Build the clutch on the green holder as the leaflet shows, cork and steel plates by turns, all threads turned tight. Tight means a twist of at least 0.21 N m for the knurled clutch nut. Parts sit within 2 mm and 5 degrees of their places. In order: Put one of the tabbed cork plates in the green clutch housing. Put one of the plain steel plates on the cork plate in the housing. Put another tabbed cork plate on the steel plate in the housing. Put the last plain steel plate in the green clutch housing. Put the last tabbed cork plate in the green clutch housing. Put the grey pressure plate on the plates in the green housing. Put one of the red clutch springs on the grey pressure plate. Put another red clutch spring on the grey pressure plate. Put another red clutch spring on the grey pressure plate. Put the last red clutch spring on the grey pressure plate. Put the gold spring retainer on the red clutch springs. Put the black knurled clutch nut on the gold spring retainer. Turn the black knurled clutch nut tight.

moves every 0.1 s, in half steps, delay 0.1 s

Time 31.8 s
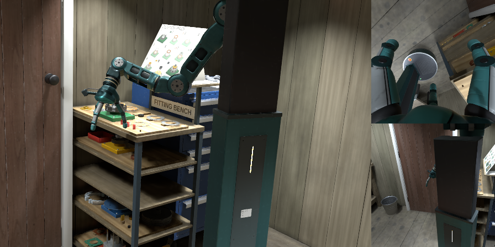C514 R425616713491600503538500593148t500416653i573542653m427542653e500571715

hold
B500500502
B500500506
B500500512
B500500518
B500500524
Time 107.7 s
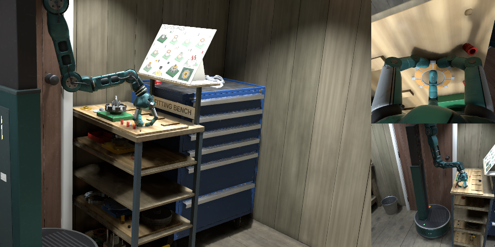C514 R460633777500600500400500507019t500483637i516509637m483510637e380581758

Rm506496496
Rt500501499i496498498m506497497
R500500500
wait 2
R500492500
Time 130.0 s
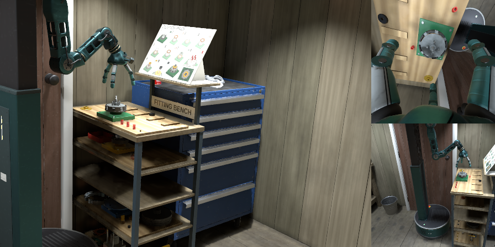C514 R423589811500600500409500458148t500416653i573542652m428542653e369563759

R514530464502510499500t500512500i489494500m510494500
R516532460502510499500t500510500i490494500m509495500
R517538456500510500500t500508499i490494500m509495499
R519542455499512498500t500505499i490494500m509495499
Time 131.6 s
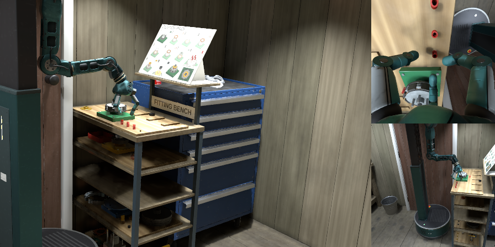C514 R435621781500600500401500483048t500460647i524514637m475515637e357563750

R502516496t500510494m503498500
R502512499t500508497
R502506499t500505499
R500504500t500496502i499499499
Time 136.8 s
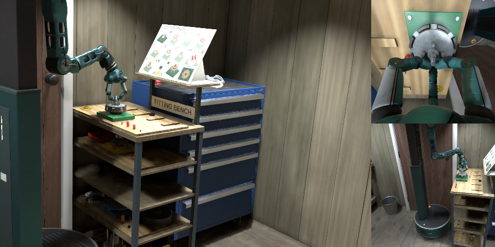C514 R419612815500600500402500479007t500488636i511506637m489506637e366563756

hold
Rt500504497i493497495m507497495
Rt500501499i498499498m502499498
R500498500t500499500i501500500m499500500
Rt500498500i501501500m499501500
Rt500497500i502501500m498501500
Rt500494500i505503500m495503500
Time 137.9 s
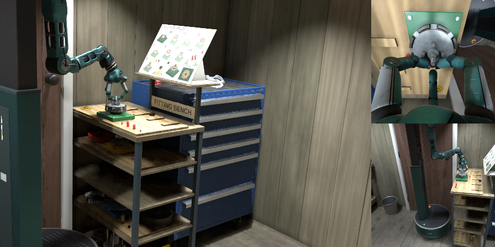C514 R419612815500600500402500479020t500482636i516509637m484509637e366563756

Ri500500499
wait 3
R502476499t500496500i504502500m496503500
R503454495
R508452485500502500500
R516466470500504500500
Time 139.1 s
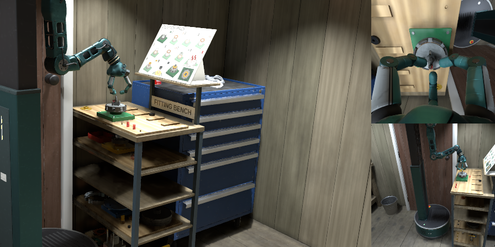C514 R424603805500600500401500483028t500477636i519511636m480511636e365563754

R545550418500510500500
R544558422499510498500
R541560425499510498500
R539556429499510498500
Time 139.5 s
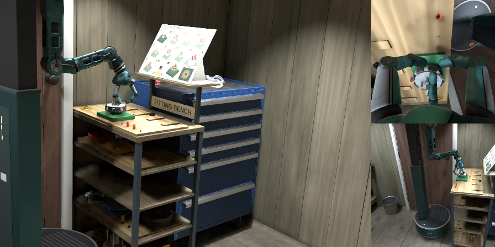C514 R434612788499600500400499491028t500477636i519511636m480511636e361563751

R536550437499510498500
R531542447499508498500
R524532461
R518522471499502498500
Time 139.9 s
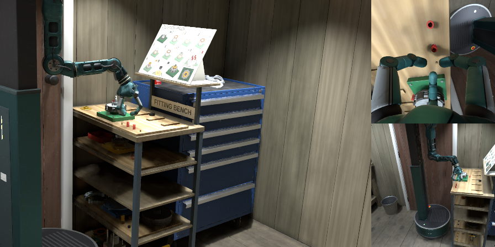C514 R441622775499600500400499497028t500477636i519511636m480511636e361563752

R510512484499502498500
R503506492
hold
hold
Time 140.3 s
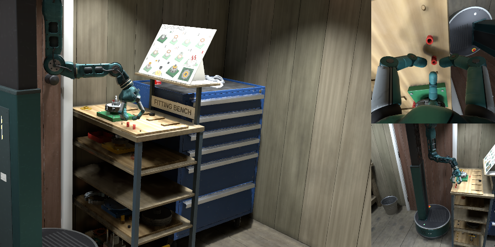C514 R443625771500600500400500499028t500477636i519511636m480511636e362563752

hold
R497510500t500503500i498499500m502499500
R496518501t500505500i496498500m504498500
R496518501t500505500
R498512501t500504500i496498500m504498500
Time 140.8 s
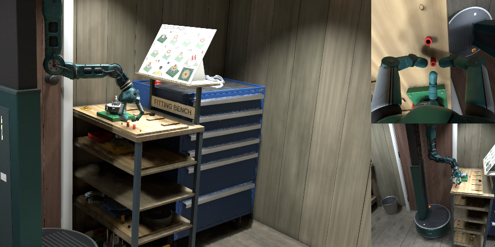C514 R443628770500600500400500499024t500480636i518510636m482510636e362563752

Rt500503500i496498500m504498500
Rt500503500i496498500m504498500
Rt500504500i496498500m504498500
Rt500504500i496498500m504498500
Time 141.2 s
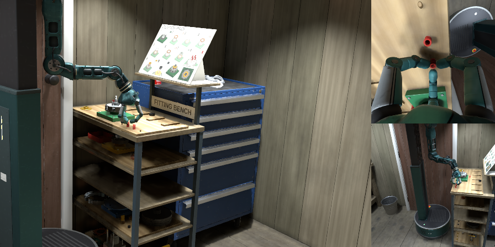C514 R443629771500600500400500499014t500485636i513508636m486508636e362563752

Rt500504500i496498500m504498500
Rt500504500i496497500m504498500
Rt500500499i498499498m502499498
Rt500502497i495497495m505497495
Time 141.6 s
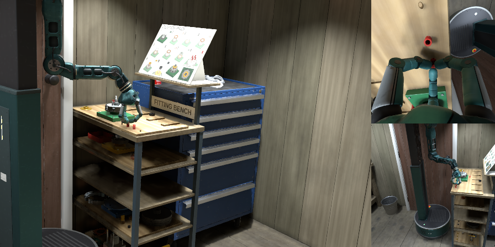C514 R443629771500600500400500499007t500488637i511506637m489506637e362563752

hold
Rt500503498
R498496501i494497496m506497496
R495472507502502499500t500504497i493496495m507496495
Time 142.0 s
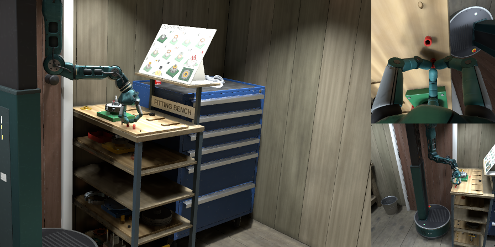C514 R443629771500600500400500499008t500488636i511506636m489506636e362563752

R489446518502504499500
R473438539501510502500
R459442562500516503500
R449448579498520501500
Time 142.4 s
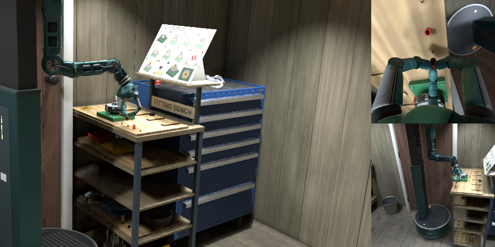C514 R440620775501600500400500502008t500488636i510506636m489506636e360563751

R446450584500522500500
R446452587500522500500
R444454585501522502500
R449462579501520502500
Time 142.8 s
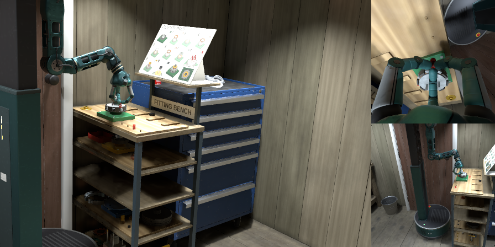C514 R429610791501600500401501517008t500488636i510506636m489506636e362563751

R458472568500516503500
R467484553500512503500
R476492537500510503500
R487500519
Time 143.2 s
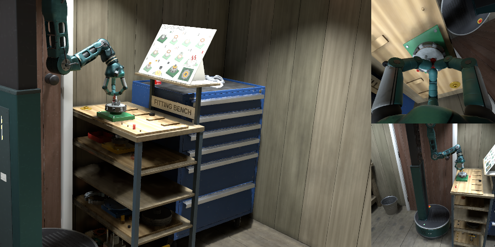C514 R420604805501600500404501528008t500488636i510506636m489506636e367563757

R497504508
hold
hold
hold
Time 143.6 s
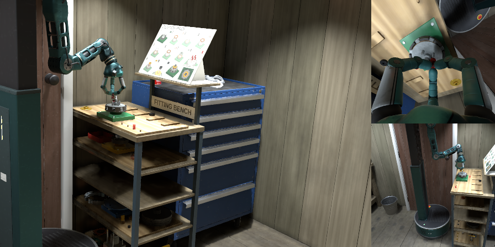C514 R418604808500600500405500531008t500488636i510506636m489506636e368563759

R500514500
R500530500
R499538498
R499534498
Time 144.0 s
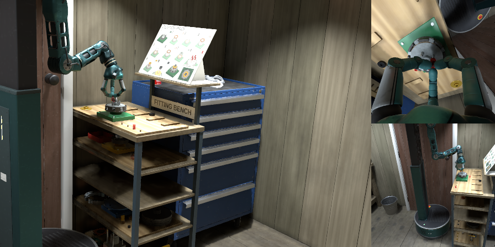C514 R418608808500600500405500531008t500488636i510506636m489506636e367563759

R500522500
R500512500
hold
hold
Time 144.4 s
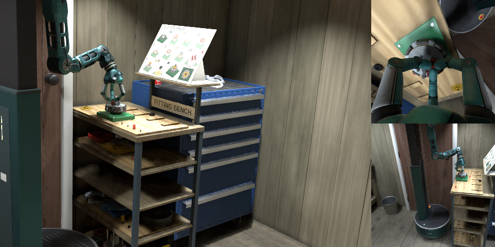C514 R418612808500600500405500531008t500488636i510506636m489506636e367563758

hold
Rt500502499i496498498m504498498
Rt500501500i499500500m501500500
R500498500t500499500i501501500m499501500
Rt500498500i502501500m498501500
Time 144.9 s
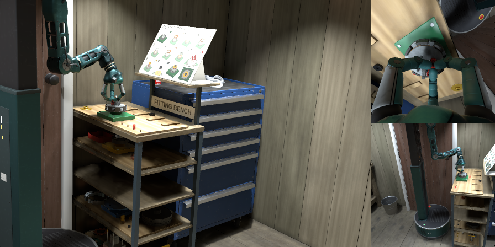C514 R418612808500600500405500531008t500488636i510506637m489506637e367563758

Rt500497500i503502500m497502500
Rt500495500i505503500m496503500
hold
Rt500497500
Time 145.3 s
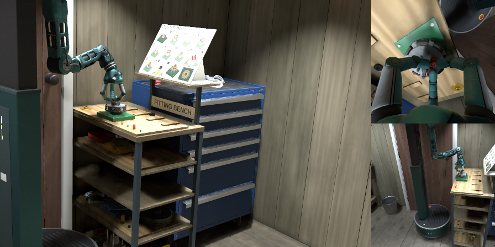C514 R418612808500600500405500531014t500485636i513508637m486508637e367563758

hold
hold
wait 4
R500476500t500495500i504502500m496502500
R500454497
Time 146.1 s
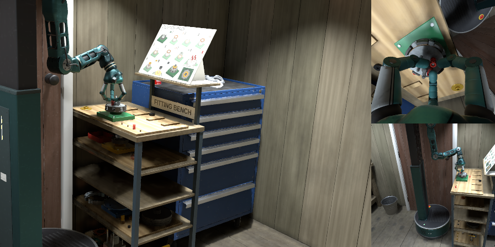C514 R418611808500600500405500531020t500482636i516509637m484509637e367563758

R509452486
R522466470t500499500
R538488449
R549508431
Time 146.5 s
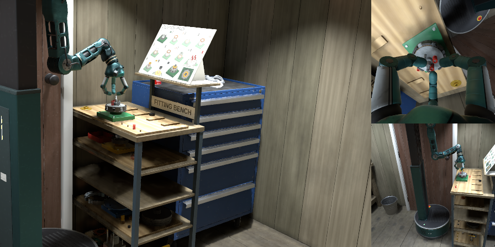C514 R421603804500600500405500531029t500477636i520511637m481511637e367563758

R555528420
R560540419
R558550418
R558552418500502497500
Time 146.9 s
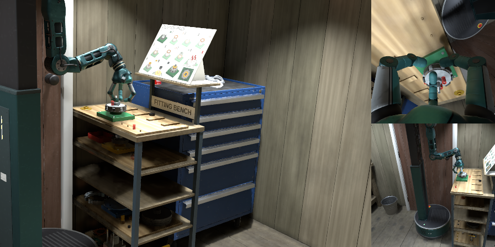C514 R433609788499600500405499531029t500477636i520511637m481511637e365563754

R558552418
R558550420
R552544429
R545538439
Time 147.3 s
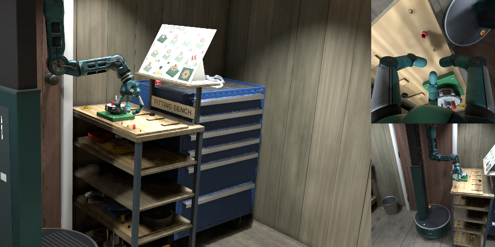C514 R444620771499600501405499532029t500477636i520511637m481511637e365563753

R536530453
R525522465
R514512480
R506506492
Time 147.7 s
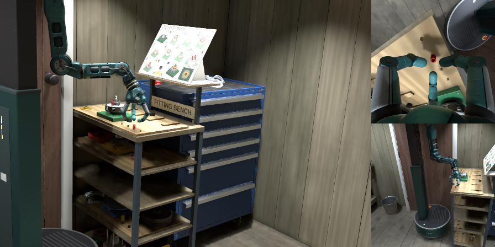C514 R451625762500600500405500531029t500477636i520511637m481511637e369563754

hold
hold
hold
R497510500t500506500i495497500m505497500
R497518500
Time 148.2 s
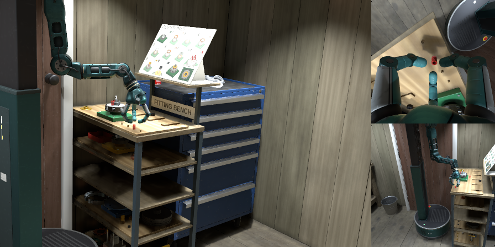C514 R452626761500600500405500531029t500477636i520511637m481511637e370563754

R497518500
R500512500500502500500t500504500i495497499m505497499
Ri495497500m505497500
R500502500t500504500
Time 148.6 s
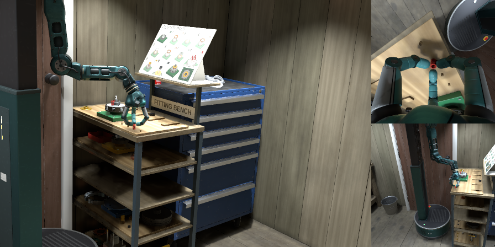C514 R451629761500600500405500532014t500484636i514508636m487508636e370563754

Rt500504500i496498500m504498500
Rt500504500i500500499m500500499
Rt500504500i500500499m500500499
Rt500500499i498499499m502499499
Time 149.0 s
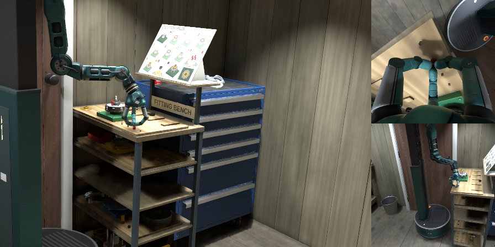C514 R451629761500600500405500532008t500488637i511506636m489506637e370563754

Rt500501499i495497498m505497498
Rt500501498i494497497m506497497
Rt500503498m506496496
Ri493496495m507496495
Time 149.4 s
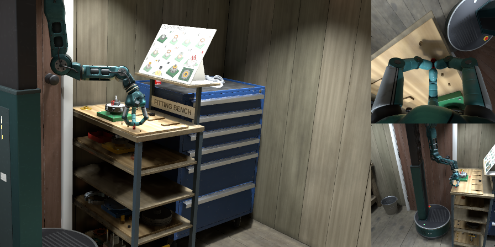C514 R451629761500600500405500532008t500489636i511506637m489506637e370563754

R498498501t500504497m508496495
R497474508i492495495
R492450518500504500500
R479442540500512500500m508495494
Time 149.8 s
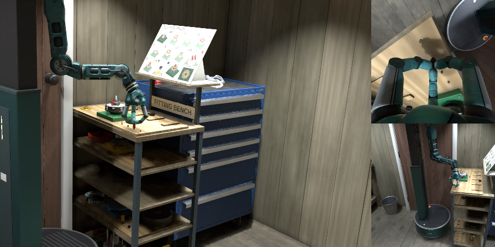C514 R451626762500600500405500532007t500489636i511506637m489506637e369563754

R464452563500518500500
R456458581498522501500
R451462590500526503500
R451462593501526502500
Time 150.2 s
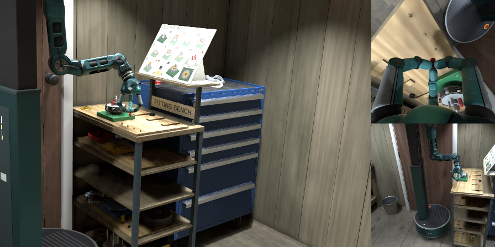C514 R443616775501600500411501545007t500488636i511506637m489506637e368563754

R451462593501526502500
R451462590501526502500
R451464590501526502500
R456468581500522503500
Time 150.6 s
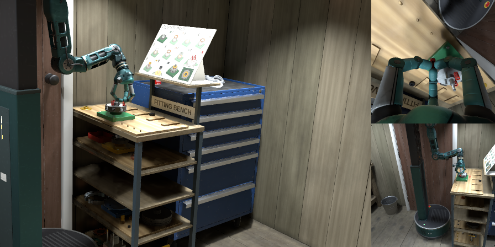C514 R433608794501600500421501561007t500488636i511506637m489506637e371562759

R464474568500520503500
R477486547500520503500
R487496527501520502500
R495502512501514502500
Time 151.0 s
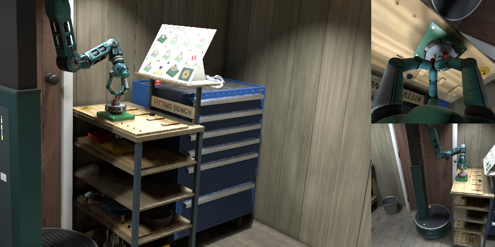C514 R426604806501600500431501572007t500488636i511506637m489506637e375561767

hold
hold
R500500500
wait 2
R497508500
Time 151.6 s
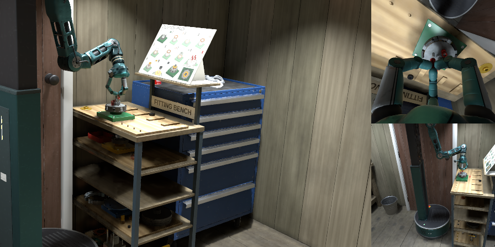C514 R426604807500600500434500575007t500488636i511506637m489506637e376561769

R496516498
R497524500
R500528500
R500530500
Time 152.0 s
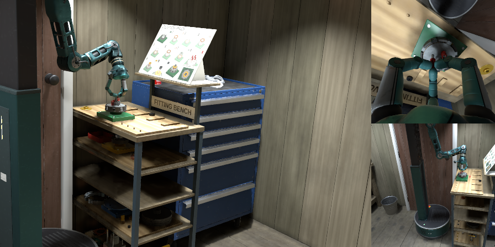C514 R425607807500600500434500575007t500488636i511506637m489506637e375561768

R499526498i493495493m507494494
R500516500i493495493m507494494
Ri493495493m507494494
Ri493495494m507494494
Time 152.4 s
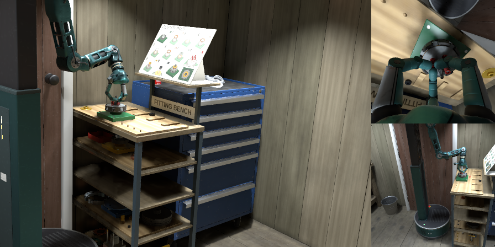C514 R425612807500600500434500575007t500488636i511506637m489506637e375561768

R498500501i493495494m507494494
Ri493495494m507494494
Ri493495494m507494494
Rt500503498i495496496m505496496
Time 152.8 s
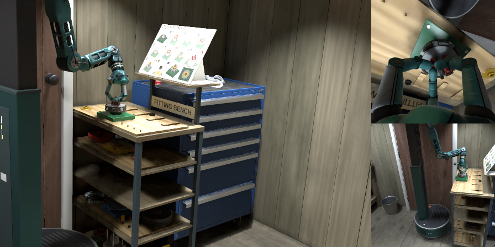C514 R425612807500600500434500575007t500488636i511506637m489506637e375561768

Rt500501500i498499499m502498499
Rt500499500i501500500m499500500
R500498500t500498500i501501500m499501500
R500498500t500498500i502501500m498501500
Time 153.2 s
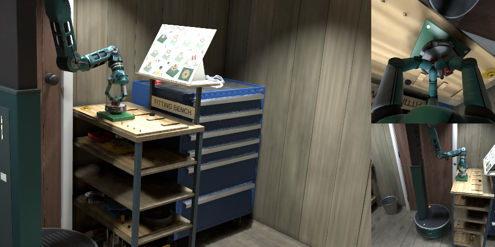C514 R425612807500600500434500575008t500488636i511506637m489506637e375561768

Rt500495500i505503500m495503500
hold
hold
Rt500498500
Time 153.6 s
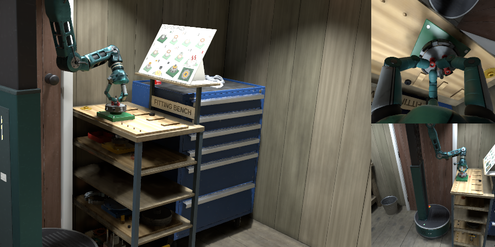C514 R425612807500600500434500575018t500483636i515509637m485509637e375561768

Rt500499500
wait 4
R500474500500492500500t500496500i504502499m496502499
R500448500500486500500
R501442507500484500500i503502500m497502500
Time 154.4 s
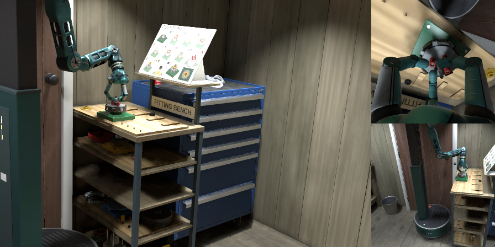C514 R425610807500600500432500574022t500481636i517510636m483510637e375561767

R503454516500486500500
R506474534t500499500
R509496547500502500500
R513522558500516500500
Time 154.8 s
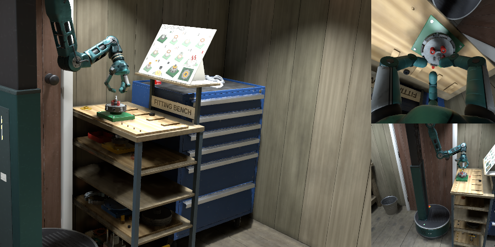C514 R426600811500600500426500567028t500478636i519511636m481511636e376560770

R514542562500530500500
R515556572500542500500
R516566573500546500500
R513570560500538500500
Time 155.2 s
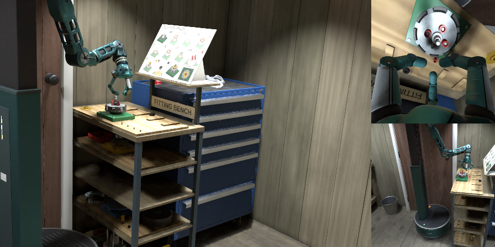C514 R429608824500600500440500580028t500477636i519511636m481511636e383555782

R508570543500528500500
R503558521502516499500
R501546507
R499528498501502502500
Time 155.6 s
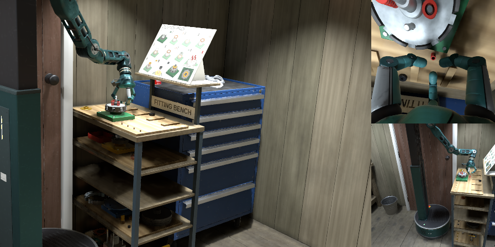C514 R431622834500600500458501591028t500477636i519511636m480511637e390547795

R500512500
R500504500
hold
hold
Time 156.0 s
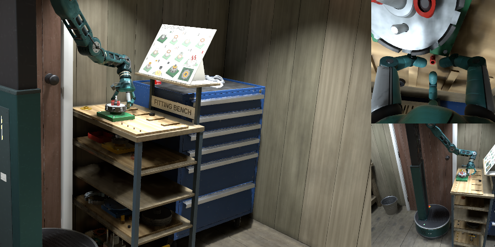C514 R431626834500600500459500591028t500477636i519511636m480511637e391545797

hold
R502510499t500503500i498499500m502499500
R503518497t500505500i496498500m504497500
R502518499t500505500i496498500
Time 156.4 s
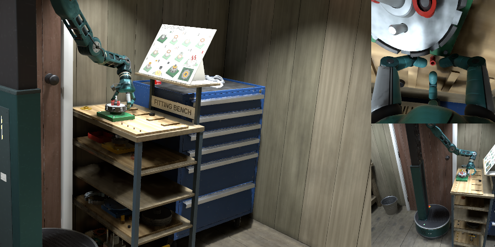C514 R431627834500600500459500591026t500479636i519511636m481511637e391545797

R500512500t500504500i496498500m504497500
Rt500504500i496498500m504497500
Ri496498500m504497500
Rt500504500i496498500m505497500
